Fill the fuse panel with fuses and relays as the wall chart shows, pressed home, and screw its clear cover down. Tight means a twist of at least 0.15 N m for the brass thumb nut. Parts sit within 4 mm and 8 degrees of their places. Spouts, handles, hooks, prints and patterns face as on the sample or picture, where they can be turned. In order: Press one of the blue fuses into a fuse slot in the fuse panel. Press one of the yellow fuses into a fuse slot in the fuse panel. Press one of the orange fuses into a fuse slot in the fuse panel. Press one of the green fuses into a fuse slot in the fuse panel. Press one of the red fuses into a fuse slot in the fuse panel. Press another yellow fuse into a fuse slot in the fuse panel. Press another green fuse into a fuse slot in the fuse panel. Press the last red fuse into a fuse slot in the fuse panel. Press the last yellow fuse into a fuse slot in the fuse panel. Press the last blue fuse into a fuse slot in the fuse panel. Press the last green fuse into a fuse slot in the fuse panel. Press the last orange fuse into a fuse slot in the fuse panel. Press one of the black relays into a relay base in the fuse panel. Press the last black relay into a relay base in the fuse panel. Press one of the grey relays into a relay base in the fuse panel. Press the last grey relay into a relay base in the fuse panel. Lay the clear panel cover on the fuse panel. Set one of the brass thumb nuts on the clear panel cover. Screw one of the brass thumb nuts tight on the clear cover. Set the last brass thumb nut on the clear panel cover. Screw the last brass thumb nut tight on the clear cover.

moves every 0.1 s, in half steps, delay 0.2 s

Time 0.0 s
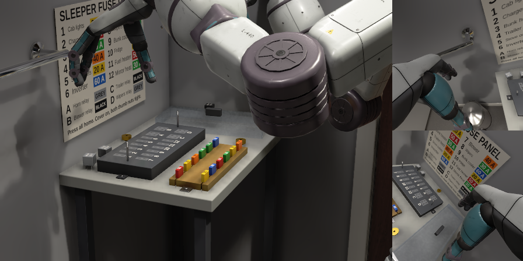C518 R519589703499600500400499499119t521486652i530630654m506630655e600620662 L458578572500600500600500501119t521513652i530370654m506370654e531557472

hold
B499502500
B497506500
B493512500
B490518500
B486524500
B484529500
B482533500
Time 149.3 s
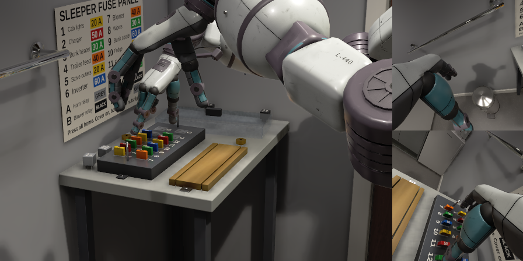C518 R471621635485599503440493420085t521486652i521629653m509554593e602590654 L484578527500600500600500502119t521513652i530370654m506370654e557557427

R498498499e477534429
R498500499e475530428
Re474526427
Re472522426
Re470518425
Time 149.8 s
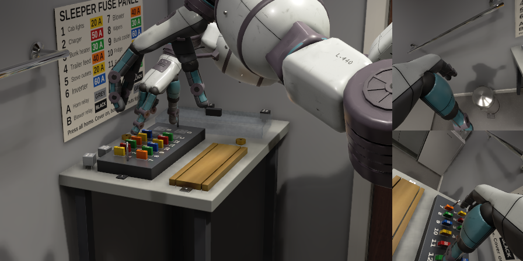C518 R471622635485599503440493420085t521486652i521629653m509554593e597600637 L484578527500600500600500502119t521513652i530370654m506370654e557557427

Re467512425
Re473506441
hold
hold
hold
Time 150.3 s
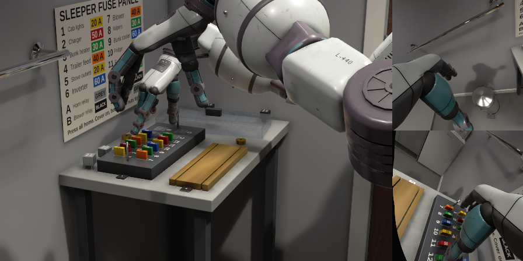C518 R471622635485599502440493420085t521486652i521629653m509554593e590604619 L484577527500600500600500502119t521513652i530370654m506370654e557557427

hold
hold
hold
hold
R507498515502506501500t500505501i500499500
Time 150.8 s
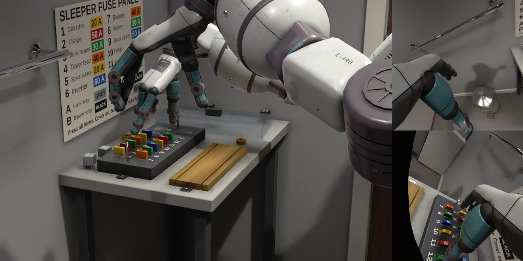C518 R471622635485599503440494420085t521486652i521629653m509554593e590604619 L484578527500600500600500502119t521513652i530370654m506370654e557557427

R514496532502512501500t500510501i500496501
R524496556503520502500t500512501i500493501
R528496574505526503500t500511500i500491501e532514510
R534496590507532505500t500511501i500491501e536516511
R536494597509536504500t500511500i500491500e537516514
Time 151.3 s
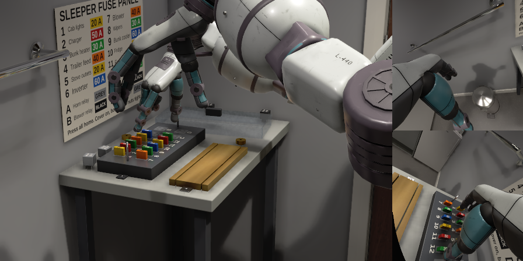C518 R473621641485599506434494425073t521496653i522624654m509554593e593605620 L483578527500600500600500502119t521513652i530370654m506370654e557557427

R538496601509538504500t500511500i500490500e539514518
R538498601509538504500t500511500i500490500e536512516
R537498603509536504500t500511500i500490500e531508515
R538502601510536503500t500510500i500489500e527508514
R537504603510538500500t500509500i500489500
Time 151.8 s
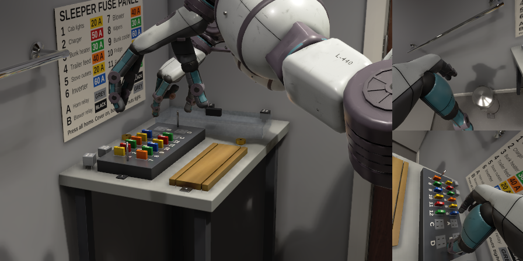C518 R482620666484597516414495448048t521513653i522608655m509554593e602609624 L484578527500600500600500502119t521513652i530370654m506370654e557557427

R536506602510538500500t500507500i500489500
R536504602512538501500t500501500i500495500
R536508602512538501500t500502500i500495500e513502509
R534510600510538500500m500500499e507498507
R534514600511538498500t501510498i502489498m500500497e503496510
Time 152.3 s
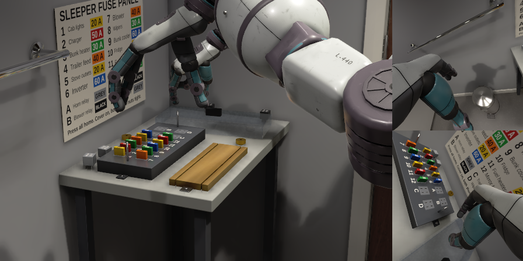C518 R492621693491596528402497478028t521525653i522592655m509554593e608610628 L483578527500600500600500502119t521513652i530370654m506370654e557557427

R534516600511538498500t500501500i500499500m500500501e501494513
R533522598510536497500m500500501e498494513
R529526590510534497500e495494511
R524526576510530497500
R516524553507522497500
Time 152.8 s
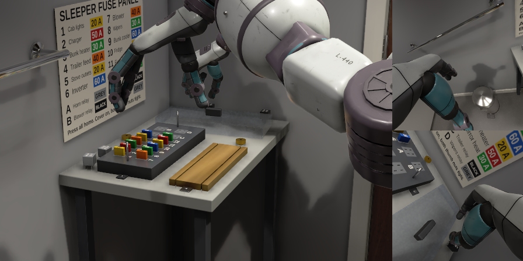C518 R501625719502593536401498511022t521528653i522588654m509554593e608608631 L484578527500600500600500502119t521513652i530370654m506370654e557557427

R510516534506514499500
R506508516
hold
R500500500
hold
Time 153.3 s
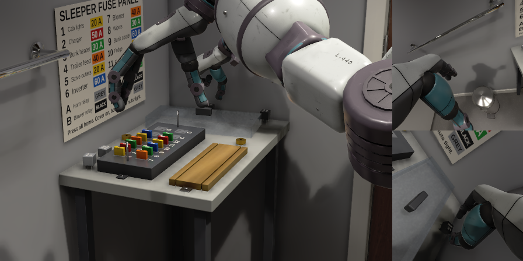C518 R506629732510592539404499528024t521527653i522589655m509554593e607607633 L484578527500600500600500502119t521513652i530370654m506370654e557557427

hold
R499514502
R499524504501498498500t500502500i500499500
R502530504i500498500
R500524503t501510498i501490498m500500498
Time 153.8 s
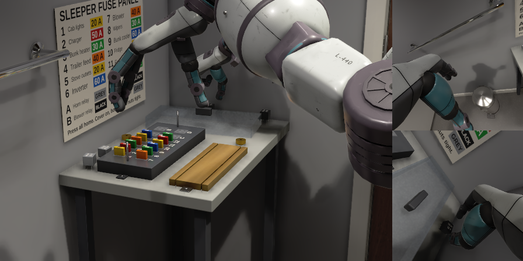C518 R506630732510591539404499527024t521527653i522589655m509554593e607607633 L484578527500600500600500502119t521513652i530370654m506370654e557557427

R500522500t500502500i500498500m500500501
R500520500t500506499i501495499m500500499
R500514500t499497501i499503501m500500501
hold
hold
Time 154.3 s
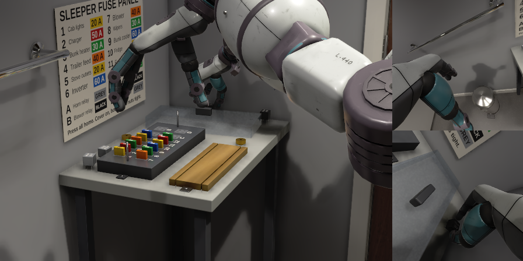C518 R506636732510591540404499527015t522533653i523584654m509554592e609608633 L484578527500600500600500502119t521513652i530370654m506370654e557557427

Rt500501500i500499500
Rt500506500i500495500
hold
Ri501495500
Rt500504500i501495500
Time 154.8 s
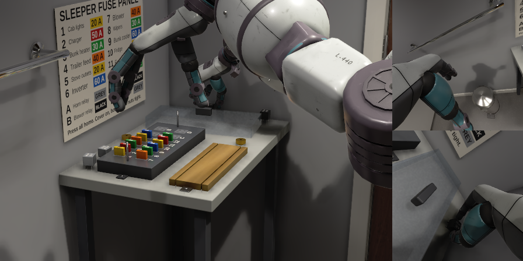C518 R506637732510591540404499527015t521533653i523584655m509554593e609608633 L484578527500600500600500502119t521513652i530370654m506370654e557557427

Rt500499500i500499500
Rt501509497i501491497m500500499
Rt502519494i503482494m500499496
Rt503525492i504476492
Ri504477492m500500496
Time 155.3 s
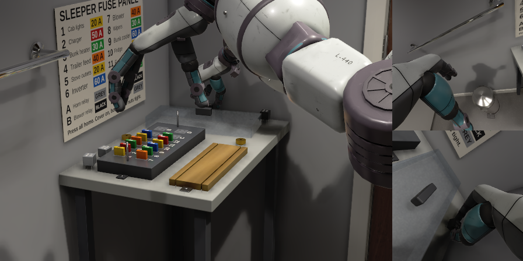C518 R506637732510591540404499527010t521537653i523579655m509554592e609608633 L484578527500600500600500502119t521513652i530370654m506370654e557557427

Rt503524492m500500496
Rm500500496
Rm500500496
hold
R502490497500502500500m500500496
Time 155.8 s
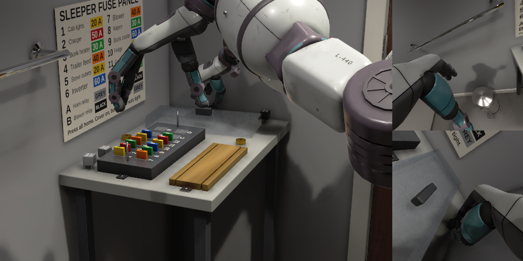C518 R506637732510591540404499527007t521538653i524578654m509554586e609608633 L484578527500600500600500502119t521513652i530370654m506370654e557557427

R503474492499506502500
R505460479499516502500
R506454460500530500500m500501498e472508450
R505454445500540500500e462510433
R501458437500542500500e456508427
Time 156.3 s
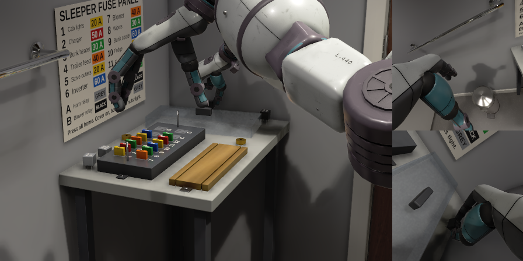C518 R506633731511592539405499531007t521538653i524578654m509554581e608608631 L484578527500600500600500502119t521513652i530370654m506370654e557557427

R499466433501542498500e458506431
R493470431501544498500e470502452
R488474430501544498500e477498467
R484478430501544498500e483496483
R482486426501542498500e486494495
